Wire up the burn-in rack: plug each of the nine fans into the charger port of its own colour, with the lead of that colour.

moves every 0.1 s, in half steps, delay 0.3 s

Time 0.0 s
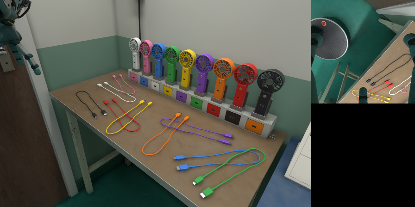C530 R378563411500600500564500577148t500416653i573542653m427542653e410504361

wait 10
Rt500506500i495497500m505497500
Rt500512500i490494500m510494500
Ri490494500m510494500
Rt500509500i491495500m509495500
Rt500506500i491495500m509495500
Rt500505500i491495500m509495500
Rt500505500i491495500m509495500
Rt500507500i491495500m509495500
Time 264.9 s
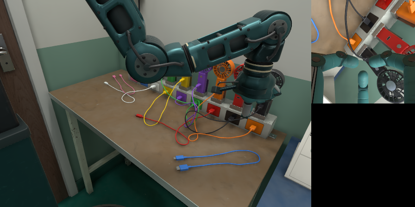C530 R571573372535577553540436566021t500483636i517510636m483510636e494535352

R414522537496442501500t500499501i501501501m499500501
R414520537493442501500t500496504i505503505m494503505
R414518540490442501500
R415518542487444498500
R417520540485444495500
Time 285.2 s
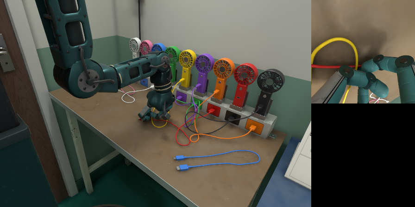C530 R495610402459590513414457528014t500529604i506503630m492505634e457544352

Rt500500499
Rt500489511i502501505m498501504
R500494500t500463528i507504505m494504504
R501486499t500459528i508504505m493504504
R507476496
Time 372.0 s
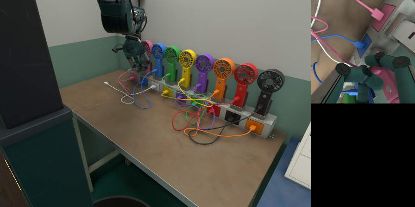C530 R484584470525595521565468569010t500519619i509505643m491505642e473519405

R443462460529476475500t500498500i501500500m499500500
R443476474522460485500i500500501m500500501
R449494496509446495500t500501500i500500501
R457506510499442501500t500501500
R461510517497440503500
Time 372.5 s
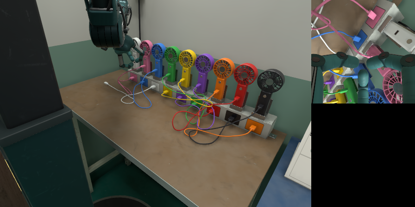C530 R476573465537583541551445566015t500483637i513508635m486508635e467526388

R464512520496440504500
R464510517494442503500
R463510516494442503500
R461508517493442501500
R464510520492442500500
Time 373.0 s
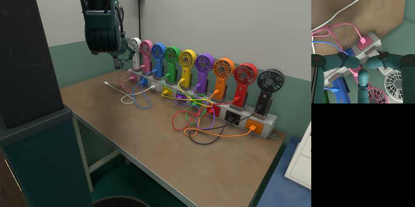C530 R464574467512582556512443581015t500484636i514508636m486508636e466527384

R464510520490440498500
R463514519489442497500
R463518519487444495500
R470524515490454495500
R477528511494466497500
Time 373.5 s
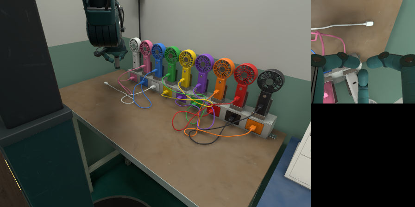C530 R454576471483586548469449580015t500485636i514508636m486508636e465525392

R486528505496478498500
R491522503499488499500
R497514500499494499500
R500504500500498500500
hold
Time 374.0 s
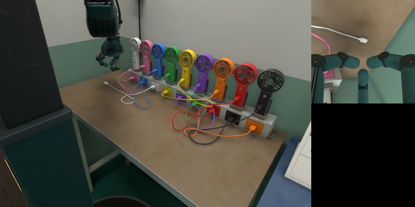C530 R446583474470590533440456567015t500485636i514508636m486508636e462520402

hold
R500502500
R500512500e500508500
R500526500e500526500
R500540500e500540500
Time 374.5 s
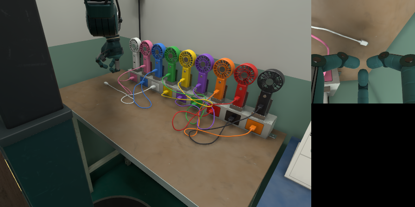C530 R446585474470590532438456565015t500485636i514508636m486508636e462520403

R500542500e500544500
R500536500e500538500
R500520500e500524500
hold
hold
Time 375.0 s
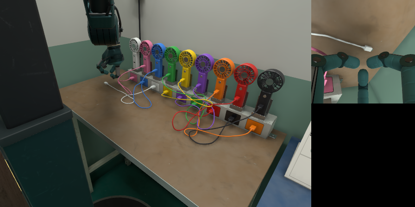C530 R446594474470590531438456565015t500485636i514508636m486508636e462529403

hold
hold
Rt500499503
Rt500509508
Rt500514502
Rt500521490
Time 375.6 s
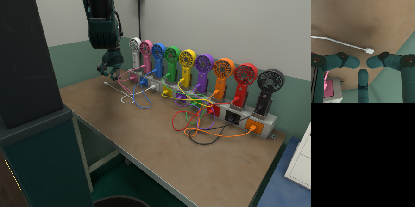C530 R446595474470590532438456565015t500484636i514508636m486508636e462530403

Rt500523482
Rt500522481
Rt500519481
Rt500516481
Rt500511485
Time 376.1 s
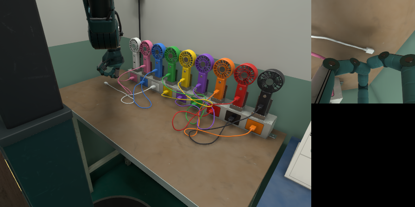C530 R446595474470590532438456565010t500508630i514508636m486508636e462530403

Rt500507491
hold
hold
R497506503
R494514508
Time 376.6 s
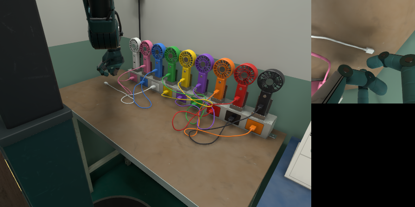C530 R446595474470590532438456565024t500529607i514508636m486508636e462530403

R490524512500498500500
R488532514t500500498
R488540514t500499498
R488542514500498500500
R491536511
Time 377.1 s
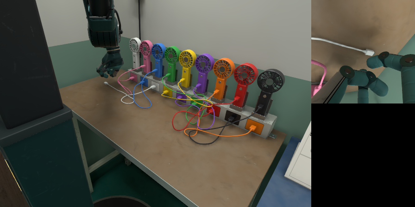C530 R444598476470590531438456565024t500530606i514508636m486508636e461529405

R494528508
R497522503t500501501
R499520499t500501502
R499514501
R496508504
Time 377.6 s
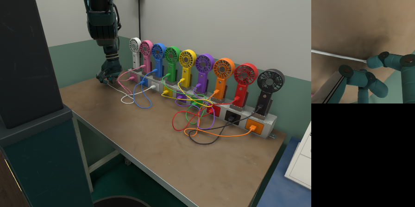C530 R442608479469590531437456564024t500529604i514508636m486508636e459524412

R494502506
R496500504t500500499
R497500503t500499498
hold
hold
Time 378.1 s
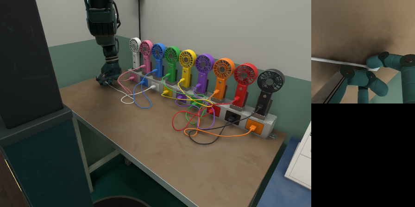C530 R441610480469590531437456564024t500530606i514508636m486508636e459522414

hold
Rt500501501i492495501m508495501
Rt500501502i487492489m513493490
Ri487492488m513492488
Ri487492487m513492487
Ri487493487m513493487
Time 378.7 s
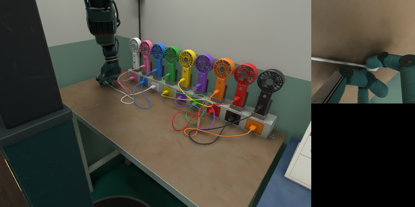C530 R440610480469590531437456564016t500529605i509505636m491505636e458522415

Rt500500499i488493487m512493487
Rt500499498
hold
hold
R500496500i488493489m512493489
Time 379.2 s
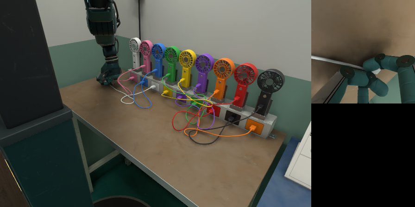C530 R441610480469590531437456564015t500530606i508505632m492505632e458522415

R500490500
R501484499
R501476499500504500500
R504458499500512500500
R507446496500520500500
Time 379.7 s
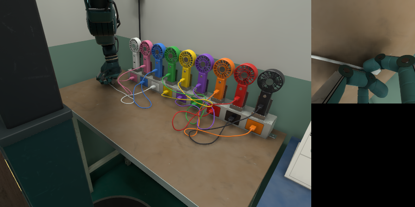C530 R441609480469590531437456564015t500529604i508505632m492505631e458522414

R513452493500534500500
R516464491501546499500
R519474491501552499500
R519478491500554500500
R520480489501552501500
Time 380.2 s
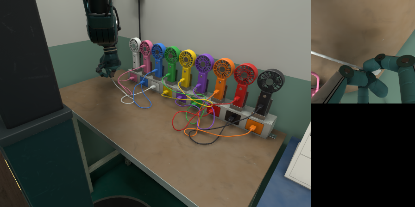C530 R443598479476590536450456575015t500529604i508505632m492505631e460527408

R519478491503552500500
R519478491500552500500
R519478493500554500500
R520480492501554499500
R519480491501552499500
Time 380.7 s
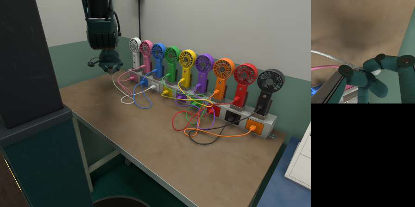C530 R448592477496589545490455589015t500529604i508505632m492505631e461530402

R519478491500552500500
R520478492500554500500
R523480495500554500500
R524484499497550500500
R531492512493540504500
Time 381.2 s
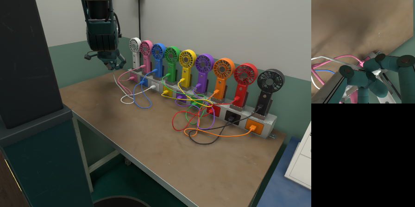C530 R454586475518589542532455583015t500529604i508505632m492505631e461531400

R536504524490528507500
R532508528491516508500
R525508523493506507500
R517506515494502506500
R511504509
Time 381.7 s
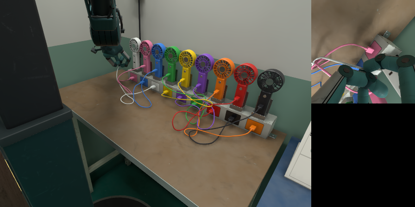C530 R462585477528592528561460569015t500529604i508505632m492505631e463528406

R504502504499500501500
hold
hold
hold
R506498503
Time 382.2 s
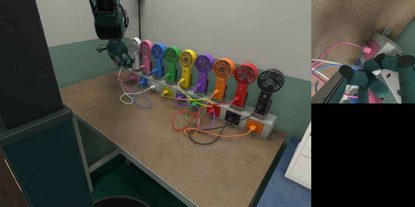C530 R465586480525594524563465569015t500529604i508505632m492505631e465525412

R510494507501500501500
R512492510
R514492509500500503500
R513496507
R510500507
R506500506
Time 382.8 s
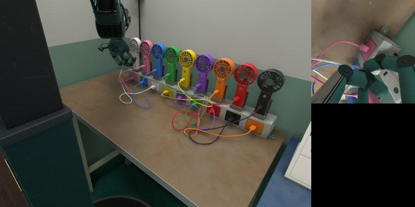C530 R467585482524594525564465569015t500529604i508505632m492505631e466524413

R504500507
R504500504
R504500504
R504500504
R507498507
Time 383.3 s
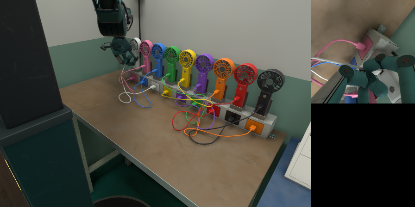C530 R469585483524594525564466569015t500529604i508505632m492505631e467523415

R510498510
R514500515
R517500517t500501502
R518498522
Rt500500499
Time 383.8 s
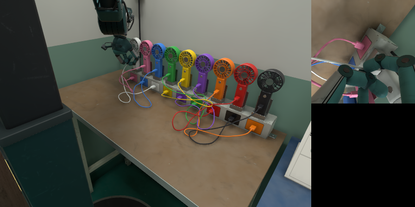C530 R469585484524594524563466569015t500529604i508505632m492505631e468522416

R512498516
R507498507503502500500
R500498500
R499498499
R499498499
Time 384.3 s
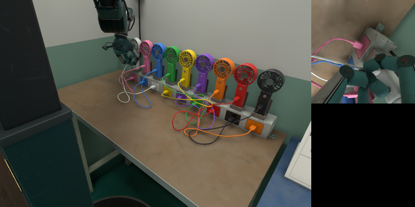C530 R470585485524594524563466569015t500529604i508505631m492505631e468520418

hold
hold
Rt500501503i512507506m488507506
Ri515509510m485508510
Rt500501500
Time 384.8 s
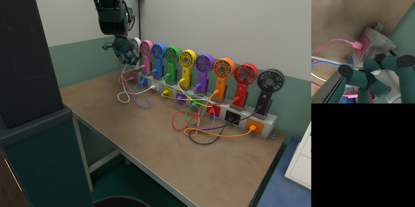C530 R470585485524594525564465569015t500529604i508505631m492505631e468522416

Rt500499498i513507507m487507507
Rt500499498i498499504m502499504
Ri492495503m508495503
Rt500500501i492495503m508495503
Ri492495502m508496502
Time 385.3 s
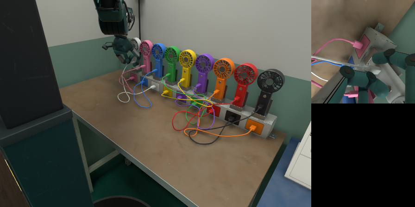C530 R470585484524594525564465569039t500529604i524514641m477514641e468522416

Rt500501501i497498503m503498503
Rt500501502i499499504m501499504
Ri502501504m498501504
Rt500500501i503502505m497502505
R500496500t500488514i488493489m511493489
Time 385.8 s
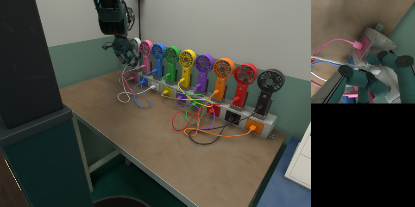C530 R470585484524594525564465569025t500529605i514508646m486508646e468522416

R497482497t500467528i491495487m509495487
R496468496501500499500t500458527i498499487m502499487
R493468493506500494500t500459518i508505491m492505491
R493472493513500488500t500461509i513508492m487508493
R488474487519500482500t500469504i516509496m484509496
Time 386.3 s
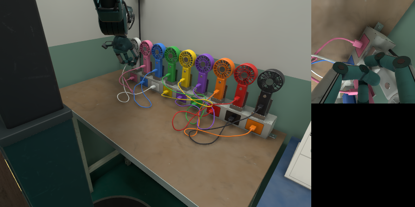C530 R470583484524594525564466569010t500514622i511507643m489506643e468522416

R481476480523500478500t500486501i511506501m489506501
R472472471525500477500t500498499
R463470461526500475500
R450470448526500475500t500503500i500500501m500500501
R441468435526500475500
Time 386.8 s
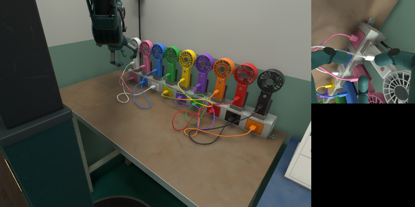C530 R467575481536585538558448562047t500466637i526515635m474515635e464528407

R434468430526500475500t500501500
R434468430525500477500
R446474443519500482500
R461482459513500488500
R475490474509500492500
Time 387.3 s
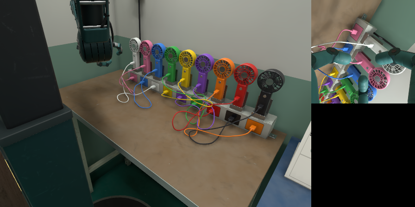C530 R453566466553564556544423547045t500469637i527516636m473516636e458535387

R482494481506500494500
R490496490503500497500
R497498497501500499500
hold
hold
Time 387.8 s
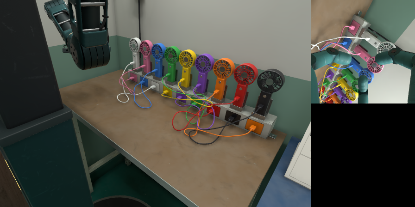C530 R445562457558553562536415538045t500469636i527516636m473515636e457537379

hold
hold
hold
hold
hold
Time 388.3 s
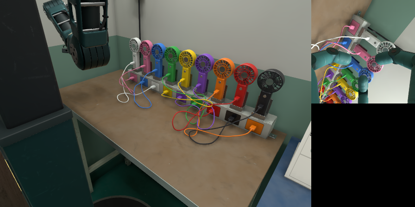C530 R445562457558552562536415538045t500469636i527516636m473515636e457537379

hold
hold
hold
hold
hold
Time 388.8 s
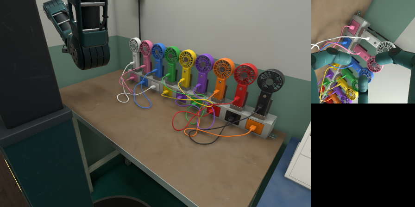C530 R445562457558552562536415538045t500469636i527516636m473515636e457537379

done
